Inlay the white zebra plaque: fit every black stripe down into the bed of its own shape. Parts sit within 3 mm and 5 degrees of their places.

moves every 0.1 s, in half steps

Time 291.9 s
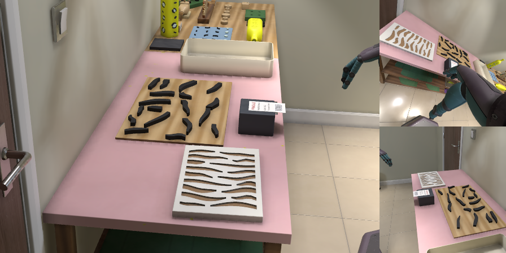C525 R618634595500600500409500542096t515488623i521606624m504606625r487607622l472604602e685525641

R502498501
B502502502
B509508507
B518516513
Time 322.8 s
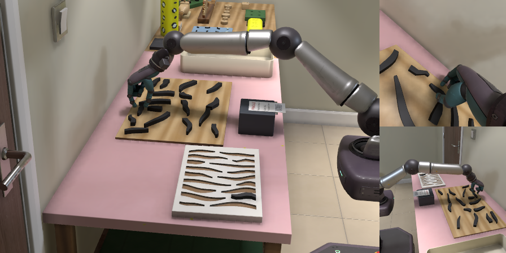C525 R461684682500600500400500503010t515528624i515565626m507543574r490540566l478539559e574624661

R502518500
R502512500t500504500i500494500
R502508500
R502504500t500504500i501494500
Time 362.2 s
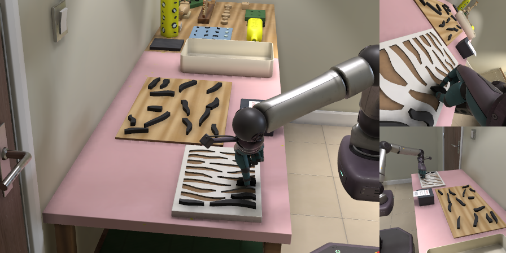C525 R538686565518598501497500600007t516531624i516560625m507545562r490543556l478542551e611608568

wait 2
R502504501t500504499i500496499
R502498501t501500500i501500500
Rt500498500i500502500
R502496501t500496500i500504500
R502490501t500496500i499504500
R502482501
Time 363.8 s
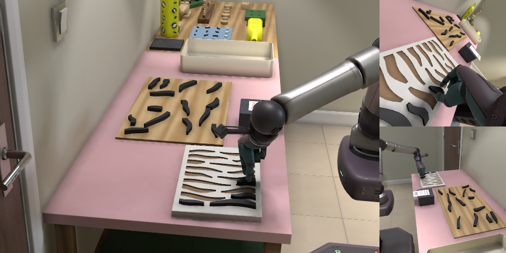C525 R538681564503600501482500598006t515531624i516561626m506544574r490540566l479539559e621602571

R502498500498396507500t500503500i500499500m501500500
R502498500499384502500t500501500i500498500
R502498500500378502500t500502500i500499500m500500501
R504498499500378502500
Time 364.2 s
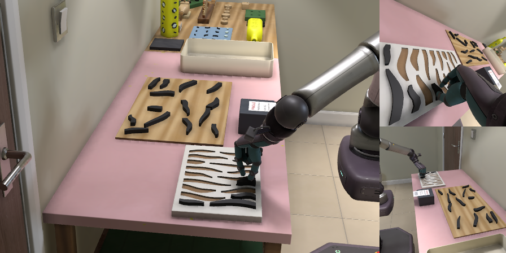C525 R537681564500600500432500573004t515532624i516560626m507543574r490540566l479539559e630592583

R504500499500378502500i500501500
R504500499500380500500
R502498501499396502500
R502498501499418502500
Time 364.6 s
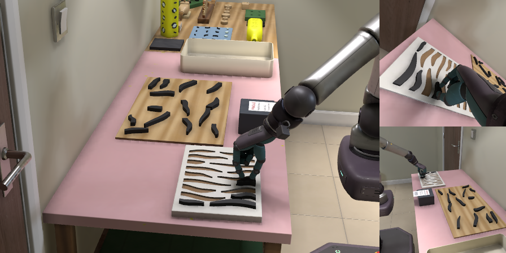C525 R538682564501600500402501518003t515533624i516560626m506544575r490540566l479539559e632585600

R502504501499448502500
R502512501
R500520502500488500500
R500524502
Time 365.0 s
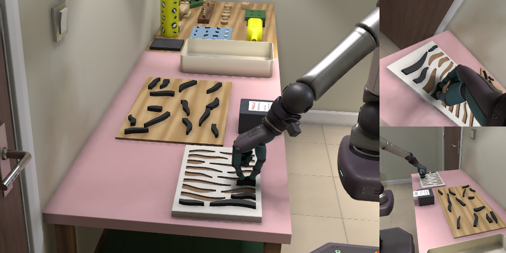C525 R538683564500600500400500495003t515534624i516560626m506544575r490540566l479539559e631584604

R501528504
R503530503
R503532503
hold
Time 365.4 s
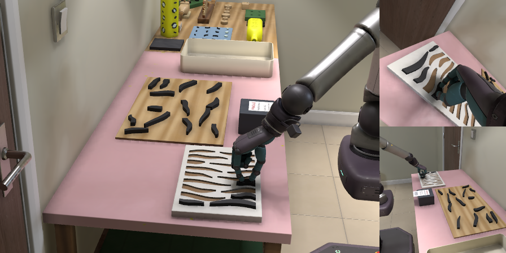C525 R538684564499600499400499494003t515533624i516560625m506544575r490540566l479539559e630584604

hold
hold
hold
R503514503t500497501i499505501
R501498506t500495501i499507500
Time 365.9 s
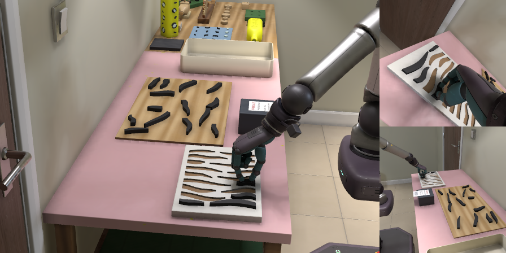C525 R538684564500600499400499494003t515533624i516560625m506544575r490540566l479539559e630584604

R494480526502506500500t500494501i499508500
R484464551500514500500t500491501i499510501
R471456588498522500500i500506500
R461462613496530501500t500497500i500501500
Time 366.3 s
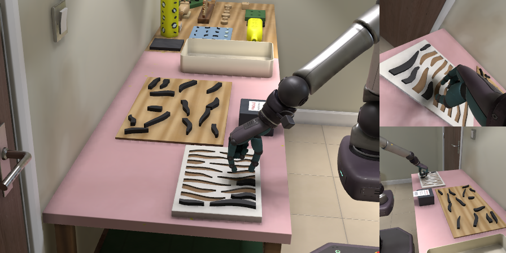C525 R535679572500600499400500501016t515525625i515569625m506544575r490540566l479539559e631583608

R455474631496534499500
R451484640496536501500
R451488642496536501500
R452490644496536501500
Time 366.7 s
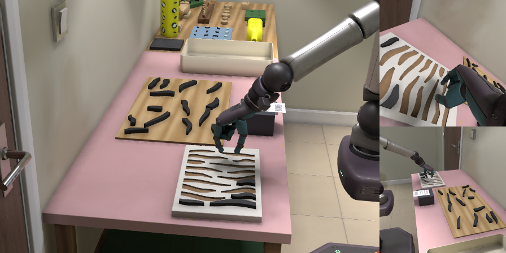C525 R527677593499600497402500520015t515525625i515568625m506544575r490540566l479539559e630582611

R452492644496536501500
R450494645497534503500
R450496645497536503500e458510488
R450496645497536503500e451512488
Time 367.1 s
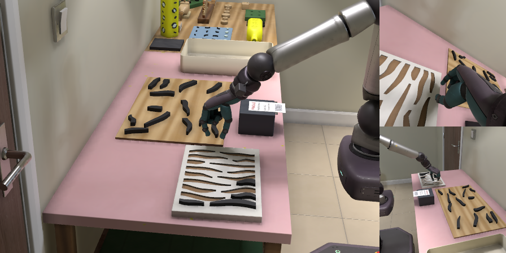C525 R518676614498600495408500538015t515525625i515568625m506544575r490540566l479539559e626583611

R452496644497536503500e444514489
R452496644497536503500e437516495
R452498644497536503500e430518501
R451500642497536503500e425522505
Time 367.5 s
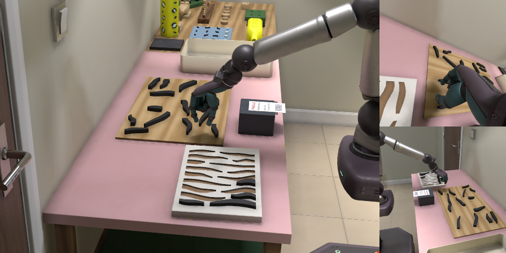C525 R510676636496600493417500555015t515525625i515568625m506544575r490540566l479539559e617585609

R451500642497536503500e420526510
R452500644497536505500e418530517
R452500644497536505500e417534521
R454502644497536505500e414538528
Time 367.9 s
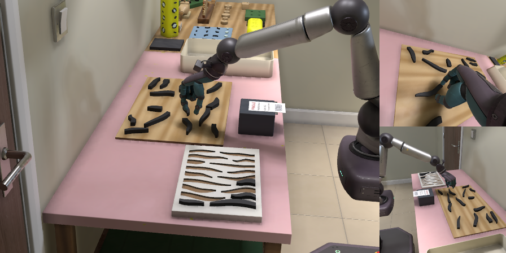C525 R502676658493599493429500570015t515525625i515568625m506544575r490540566l479539559e604590611

R451502642497534505500e411544533
R451504642497534505500
R451504642497536505500
R453506642497536505500
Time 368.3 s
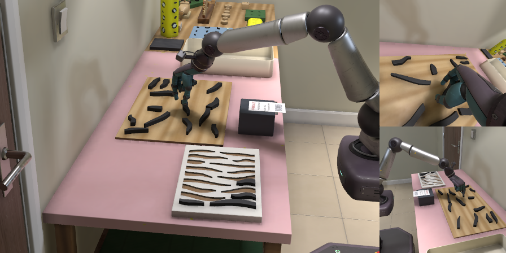C525 R494676679490599492443500582015t515525625i515568625m506544575r490540566l479539559e590597617

R453506642499536504500
R453508642499536504500
R451510642499536504500
R452514638499534504500
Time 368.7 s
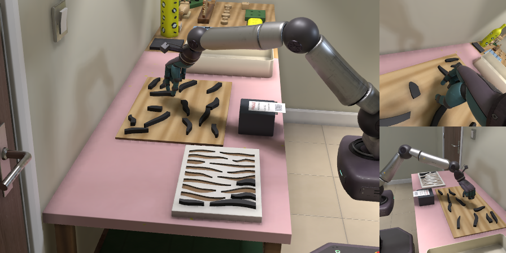C525 R485678701487599494460500592015t515525625i515568625m506544575r490540566l479539559e577608626

R456516629499532504500
R463518615499528504500
R471520588499522504500
R481520563501516504500
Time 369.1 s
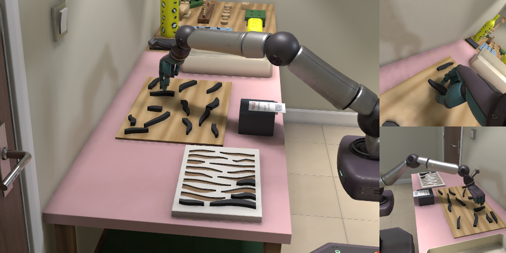C525 R479681718484599495474501596015t515525625i515568625m506544575r490540566l479539559e568621639

R488516536500510502500
hold
hold
hold
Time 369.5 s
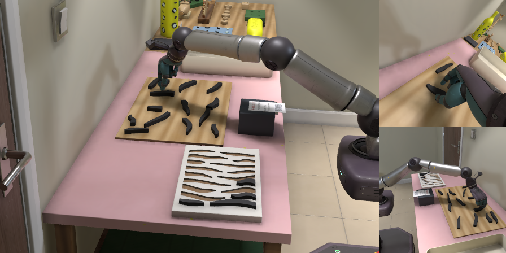C525 R478682722483599496477500597015t515525625i515568625m506544575r490540566l479539559e565626643

hold
R502498500
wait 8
R503506497
R503516497
R503522495
R501522498
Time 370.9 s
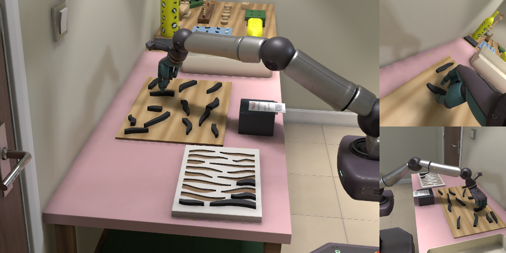C525 R478684721483599496477500597015t515525625i515568625m506544575r490540566l479539559e565626642

R502518500
R502512500t500507500i500495500
R502508500
R502506500t500507500i500495500
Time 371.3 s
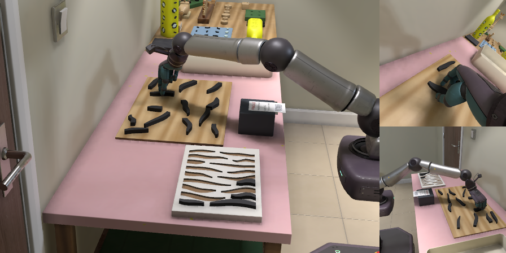C525 R478687721483598496477500597009t515530625i515565626m506543574r490540566l479539559e565627642

Rt500506500i500495500
Rt500501499i500497500
Rt500505498i500495498m500500499
Rt501509497i502491497m500500497r500500497l500500498
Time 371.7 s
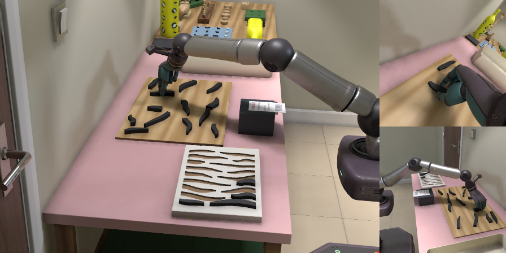C525 R478687721483599496477500597005t515532624i515562625m506544574r490540566l479539559e565627642

Rt501510497l501500497
Rm500500497r500500497
R502496500m500500497r500500497l501501497
R502480500m500500497
